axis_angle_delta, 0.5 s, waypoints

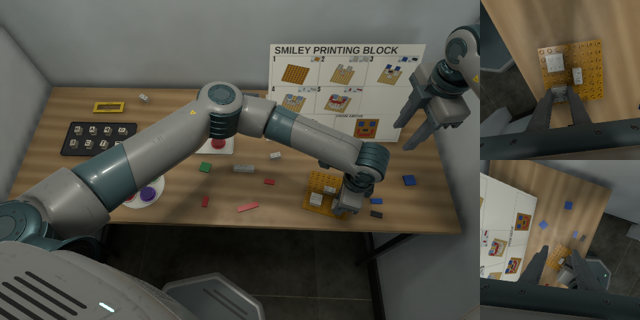R 704 -201 257, 0 0 -100, -76 -65 0, 50. L 571 -160 27, 0 0 -100, 96 27 0, 30. Base. Camera 175 -113 878, 38 28 -88, 55 -83 -3

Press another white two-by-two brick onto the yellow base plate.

right position: 2.0 -3.1 -5.5; rotation: -0.97 0.25 0.01 0.1
left position: 0.0 0.0 0.3; rotation: 0.70 0.54 -0.46 0.4; gripper: 4.5
base: 0.0 0.0 0.0
